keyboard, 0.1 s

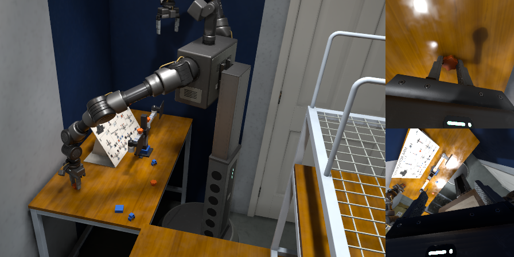R -98 532 1950, 0 100 0, 77 0 64, 110. L -500 1192 1411, 0 100 0, -81 0 59, 32. Base. Camera 2013, 4 50 86, 100 -7 0

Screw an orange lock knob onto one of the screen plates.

L> r7 x32
